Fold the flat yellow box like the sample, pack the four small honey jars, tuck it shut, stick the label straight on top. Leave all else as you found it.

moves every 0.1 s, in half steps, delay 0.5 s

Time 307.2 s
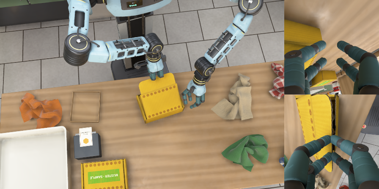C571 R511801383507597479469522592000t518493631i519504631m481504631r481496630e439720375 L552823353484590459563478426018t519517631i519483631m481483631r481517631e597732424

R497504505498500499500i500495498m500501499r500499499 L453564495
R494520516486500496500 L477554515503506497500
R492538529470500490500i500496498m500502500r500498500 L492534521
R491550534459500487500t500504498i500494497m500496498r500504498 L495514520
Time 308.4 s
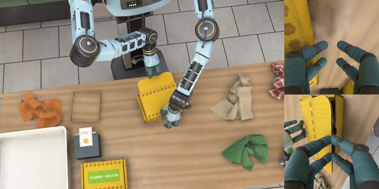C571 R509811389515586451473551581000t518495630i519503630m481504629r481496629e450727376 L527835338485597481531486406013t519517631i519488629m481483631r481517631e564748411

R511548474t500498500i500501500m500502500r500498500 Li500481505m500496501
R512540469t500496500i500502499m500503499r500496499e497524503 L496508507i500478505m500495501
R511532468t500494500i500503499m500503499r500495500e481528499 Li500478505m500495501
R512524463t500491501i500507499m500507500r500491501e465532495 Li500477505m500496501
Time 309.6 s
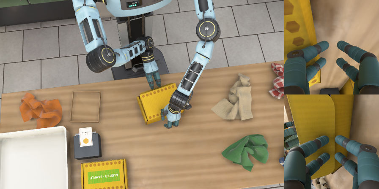C571 R512830382524568430478574564014t519486630i519516631m481515630r481486629e455747379 L527834337485597481531487406015t519517631i519486630m481481631r481517631e564748411

Rt500501500i500498499m500498499r500503499
Rt500497501i500503501m500503501r500499501 Li500483502
Rt500496502i500505502m500504502r500496502 L495496518501498498500i500484502
Rt500496502i500505502m500504502r500496502 L489474534508494491500
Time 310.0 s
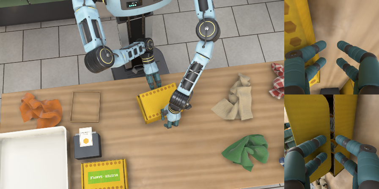C571 R512830381524567430478574564008t519487630i519511630m481511630r481488630e455747379 L527834337485597482531487406019t519517631i519482631m481482632r481517631e564748411

Rt500496502m500504501r500495502 L481456556514492485500i500486502e512448490
Rt500496502i500503501m500503501r500495502 L472448575520492482500i500491501e507442490
Ri500503501m500503501 L467452589524494481500i500492501e499442490
Ri500503501m500503501 L467460593522496481500i500490502
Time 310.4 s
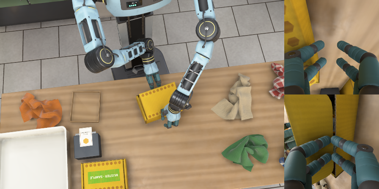C571 R512830381524567430478574564000t519491628i519507628m481508628r481492628e455747379 L527834338485597482531487406021t519517631i519480632m481482632r481517631e564748411

Rt500497501r500496502 L471468586516498485500i500491502
R500500500i500503501m500503501e492508500 L475476572i500491502
R499500502e488514501 L481486558i500490502
R496498509e484520503 L486498546
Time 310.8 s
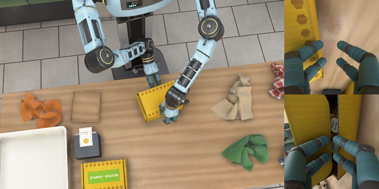C571 R512830381524568430478574564006t519489630i519511630m481510629r481490629e455747379 L524828345493599488533491406022t519517631i519479632m481482632r481517631e566739410

R493494519e486516502 L490508536m500499500
R489488528m500503501 L492516529
R466480520t500497501i500502500r500496501 L493522527
R428476496t500496501i500503500m500503501r500494501e431484485 L493528525i500488503
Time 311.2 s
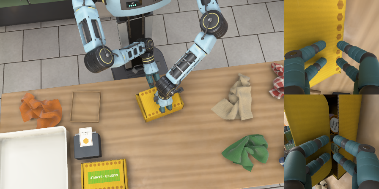C571 R512830381524568430478574564007t519488630i519511630m481511629r481490629e454747379 L520822357500600495534495406018t519517631i519483631m481484631r481517631e567732409

R390472472t500495501i500505501m500505501r500494501e370482484 L493532521
R368470455r500495500e322484496 L494532516i500492502
R360472447498502499500t500497500i500504500m500504500r500496500e299486517 L495532512i500494501
R359476443498504499500i500502500r500498500e290484544 L496528507i500497501
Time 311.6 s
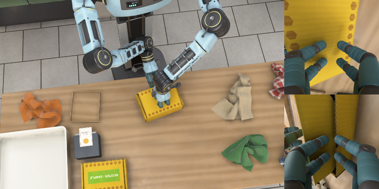C571 R511829384524568430478574564010t519487630i519513631m481513630r481489630e452749379 L518823362501600496533496406018t519517631i519482631m481483631r481517631e568732409

R363484436496506499500e298486571 L500522506i500498500
R367494428494510500500e315492593 Li500500499
R369504423491512498500e341494605 L515492500499500502500t500504500i500496499m500496500r500504500
R370508417489514499500e369492607 L540462493495500506500i500496500
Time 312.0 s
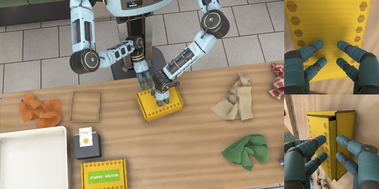C571 R494825380524568430478573564019t519482631i519517631m481517631r481482631e428746377 L517828365501600497534497406024t519517631i519477633m481483631r481517631e567734409

R371510415489514499500e395490603 L574444489493500512500i500499500
R373512414490514501500e419484588 L607444490489502518500i500503499
R372512417490514501500 L629456494488502522500i500505499
R374512416489514499500 L642464494486502525500
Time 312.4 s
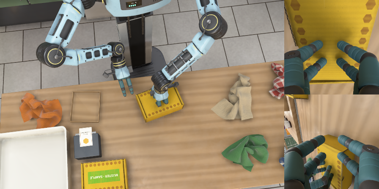C571 R472823369522567429482575564022t519481631i519519631m481519631r481481631e397745390 L517831365501600497534497406024t519517631i519477632m481483631r481517631e567736409

R374512416491514498500 L620472496488500522500e601494567
R374512416491514498500 L579482498
R393510431494512500500
R429506456
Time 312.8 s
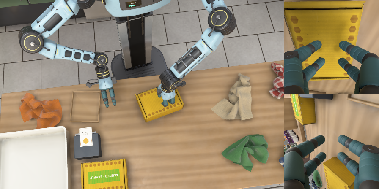C571 R452825355517563424487578561022t519481631i519519631m481519631r481481631e382743405 L529824363494600493533495406029t519521631i519476632m481479631r481521631e583730415

hold
hold
hold
hold
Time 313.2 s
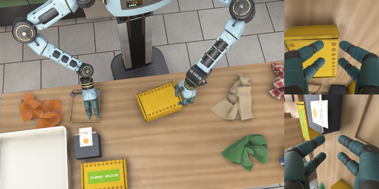C571 R432827341512559420492581558022t519481631i519519631m481519631r481481631e378740411 L546819362483598487534493406026t519521631i519479631m481479631r481521631e596729424

hold
hold
hold
R503500503
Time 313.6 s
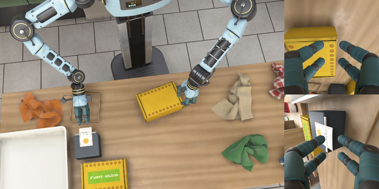C571 R425828336510558419493582558022t519481631i519519631m481519631r481481631e378739412 L546819362483598487534493406026t519521631i519479631m481479631r481521631e596729424

hold
hold
R503498503
hold
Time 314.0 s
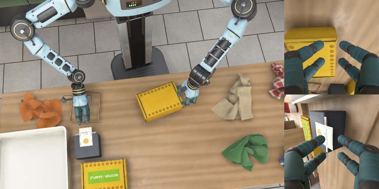C571 R425828337509558419493582557022t519481631i519519631m481519631r481481631e378739412 L546819362483598487534493406026t519521631i519479631m481479631r481521631e596729424

hold
R502510487
R506520469
R507524458
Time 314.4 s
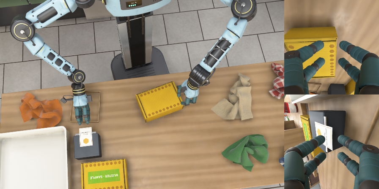C571 R425828337509558419493582557022t519481631i519519631m481519631r481481631e378740411 L546819362483598487534493406026t519521631i519479631m481479631r481521631e596729424

R506520457
R505514467
R504508478
hold
hold
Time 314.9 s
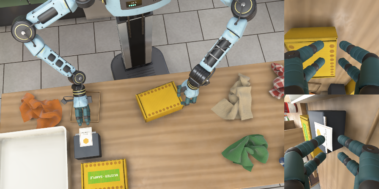C571 R426830334509558419493582557022t519481631i519519631m481519631r481481631e380741408 L546819362483598487534493406026t519521631i519479631m481479631r481521631e596729424

hold
Rt500505500i500495500m500495500r500504500
hold
Rt500505500i500495500r500504500
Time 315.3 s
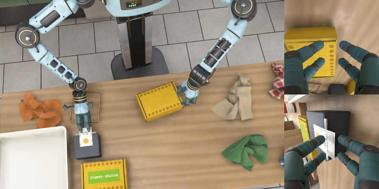C571 R426832328509558419493582557022t519481631i519519631m481519631r481481631e382743405 L546819362483598487534493406026t519521631i519479631m481479631r481521631e596729424

Rt500505500i500495500m500495500r500504500
Rt500505500i500495500m500495500r500504500
Rt500505500i500495500m500495500r500504500
Rt500505500i500495500m500495500r500504500
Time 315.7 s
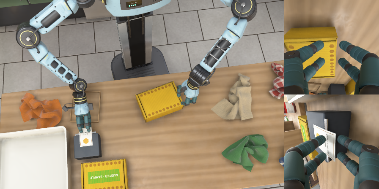C571 R426833328509558419493582557015t519484631i519516631m481516631r481484631e382743405 L546819362483598487534493406026t519521631i519479631m481479631r481521631e596729424

Rt500505500i500495500m500495500r500504500
Rt500504500i500495500m500495500r500504500
Rt500500499m500496500r500504500
Rt500502499i500498499m500499500r500501500
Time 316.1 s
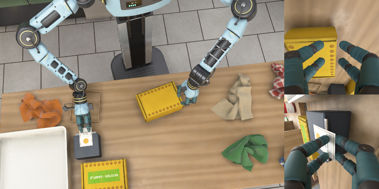C571 R426833328509558419493582557004t519490631i519510631m481511631r481488631e382743405 L546819362483598487534493406026t519521631i519479631m481479631r481521631e596729424

Rt500506498i500494497m500495498r500505498
Rt500509497i500492496m500492496r500508496
hold
Rt500507497
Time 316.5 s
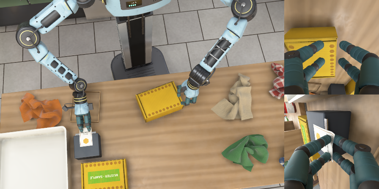C571 R426832328509558419493582557000t519492632i519508632m481507631r481491631e382743405 L546819362483598487534493406026t519521631i519479631m481479631r481521631e596729424

hold
Ri500492496
hold
hold
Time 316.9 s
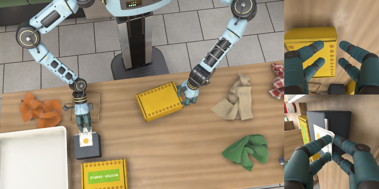C571 R426832328509558419493582557000t519494632i519507631m481506631r481492631e382743405 L546819362483598487534493406026t519521631i519479631m481479631r481521631e596729424

R500492500
R502484499
R501474496
R503462495
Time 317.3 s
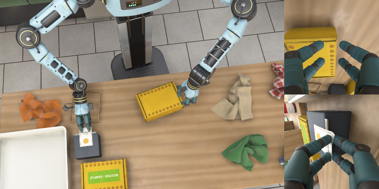C571 R426832328509558419493582557000t519494631i519507631m481505631r481493631e382743405 L546819362483598487534493406026t519521631i519479631m481479631r481521631e596729424

R502446491
R506430492
R518406499499498498500
R539392512499496498500
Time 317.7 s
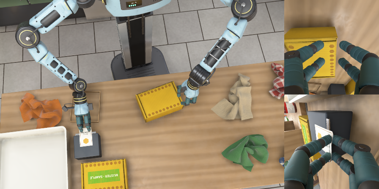C571 R427831327509558419493581558000t519494631i519506631m481505631r481493630e382742406 L546819362483598487534493406026t519521631i519479631m481479631r481521631e596729424

R576412532498494501500
R613448551498490501500
R639480562500488500500e534514446
R649496569500488500500e550518427
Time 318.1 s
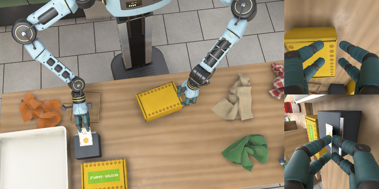C571 R427821326509558419493581558000t519494631i519506631m481505631r481493630e379738409 L546819362483598487534494406026t519521631i519479631m481479631r481521631e596729424

R652500572500488500500e564526419
R653500574500488500500e575530416
R651502577500488500500
R651502575500488500500
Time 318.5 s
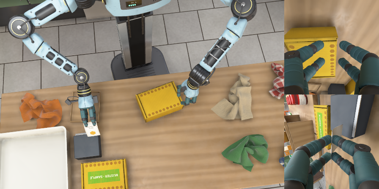C571 R442810332513558419491582557000t519494631i519506631m481505631r481493630e379737408 L546819362483598487534493406026t519521631i519479631m481479631r481521631e596729424

R653502574500488500500
R653502574499486498500
R653500574499486498500e634548446
R653502574499486498500e640548459
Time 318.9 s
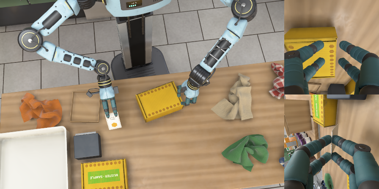C571 R467810343518558420487582556000t519494631i519506631m481505631r481493630e390742395 L546819362483598487534493406026t519521631i519479631m481479631r481521631e596729424

R653502576500488500500e645544470
R644500573500488500500
R604500555
R558498533
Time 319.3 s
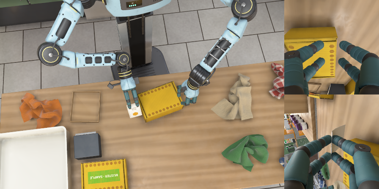C571 R491811354523558422483582555000t519494631i519506631m481505631r481493630e409750384 L547819362483598487534493406026t519521631i519479631m481479631r481521631e596729424

hold
hold
hold
Ri500493498
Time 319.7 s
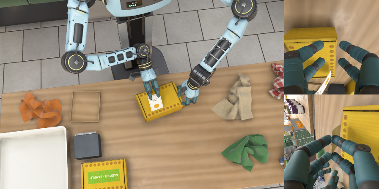C571 R514811365528557423480582554000t519494631i519506631m481505631r481493630e431757381 L547819362483598487534493406026t519521631i519479631m481479631r481521631e596729424

hold
hold
R500512500
R499526498
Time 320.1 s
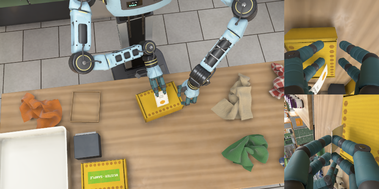C571 R517811367529558423480582554000t519494631i519506631m481505631r481493630e434758381 L547819362483598487534493406026t519521631i519479631m481479631r481521631e596729424

R500536500
R499536502
R496530509504500501500
R494526514509500502500 L494500502499500498500
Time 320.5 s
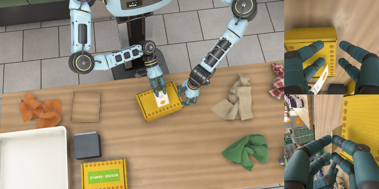C571 R517812367529558423480582554000t519494631i519507631m481505631r481493630e434758381 L547819362482598487534493406026t519521631i519479631m481479631r481521631e596729424

R491522519512500505500 L466506489502500493500
R490522522514500506500 L433512476506498486500
R490524522519500507500 L406516465508498479500
R490528522521500507500 L395518462508496477500e374518431
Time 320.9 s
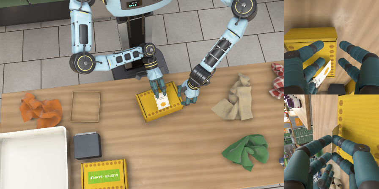C571 R517817367529558424479582554000t519494631i519507631m481505631r481493630e435760382 L547819362483598487534493406026t519521631i519479631m481479631r481521631e596729424

R491528519521500507500 L393522462508496477500
R493528519519500507500 L401526468507496479500
R496518514 L428534483504498484500
R498510509 L457542496
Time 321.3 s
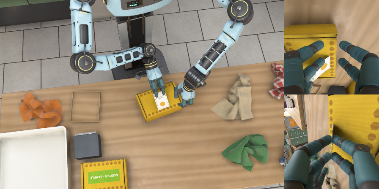C571 R516821370527564428477577560000t519494631i519507631m481505631r481493630e434761382 L539821359489599490534494406026t519521631i519479631m481479631r481521631e587730418

R499502504504500501500 L482542503
R501500504 L495536504
L499524504
hold
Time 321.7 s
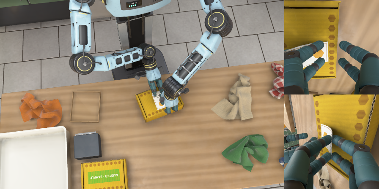C571 R515826372524572435475569568000t519494631i519507631m481505631r481493630e434762383 L524825353501600494535494407026t519521631i519479631m481479631r481521631e567735409

hold
hold
Rt500504498i500494497m500495497r500506497 Li500498501m500498501
Rt500501499i500498499m500498499r500502499 Li500498502
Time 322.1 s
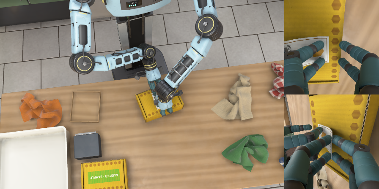C571 R515827373524573436474568569000t519494631i519506631m481505631r481493631e434762383 L521830354502600494535494407025t519521631i519480630m481480631r481521631e563739409

Rt500499500i500501500m500501500r500499500 Lm500497502
Rt500497500i500504500m500503500r500497500 Li500497502
Rt500495500i500506500m500505500r500495500
Rt500488500i500513500m500511500r500488500 Lm500496502
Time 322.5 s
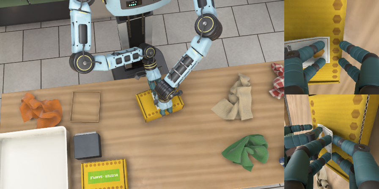C571 R515827373524573437474568569000t519494631i519506631m481505631r481493630e434762383 L521831354502600495535494407024t519521631i519480630m481480630r481521631e563739409

Rt500491500i500513499r500492500 Li500496502
Ri500511499
Rr500499500 Lm500496502
Li500496502m500496502
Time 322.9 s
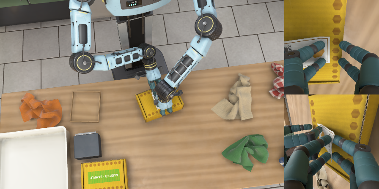C571 R515827373524573437474568569003t519491631i519510631m481508631r481490631e434762383 L521830354502600495535494407025t519521631i519480630m481480630r481521631e563740409

hold
R495502504 Lm500496502
R493504506i500502500 Lm500495502
R493504510i500501500 Li500496502
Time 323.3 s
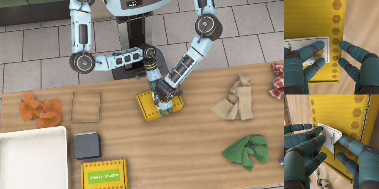C571 R515827373525573437474568569022t519482631i519520631m481517631r481482631e434762383 L521830354502600495535494407025t519521631i519480631m481480631r481521631e563739409

R493504512
R492502517i500500501
R490500517 Li500496502
R490500515501500502500
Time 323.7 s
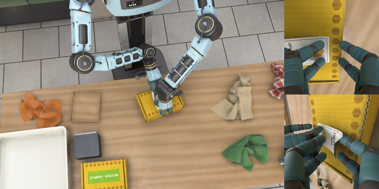C571 R515827373525573437475568569023t519482631i519521631m481518631r481482631e434762383 L521830354502600495535494407025t519521631i519479631m481480631r481521631e563739409

hold
Ri500503500
R499500502i500499500 Lm500495501
Li500496502
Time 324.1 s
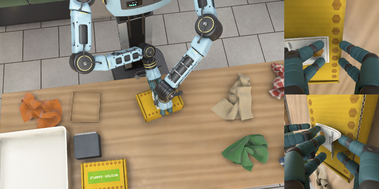C571 R515827375525573436475568569020t519482631i519518631m481518631r481482631e433763383 L521830354502600495535494407026t519521631i519479631m481479631r481521631e563739409

L502514501
hold
Lm500494501
hold
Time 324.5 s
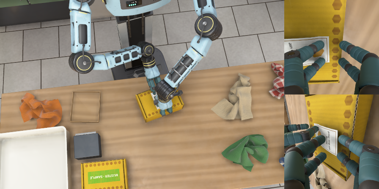C571 R513827376524573437474568569021t519482631i519520631m481518631r481482631e433763383 L521830354502600495535494407025t519521631i519479631m481480631r481521631e563739409

hold
hold
hold
R497500511
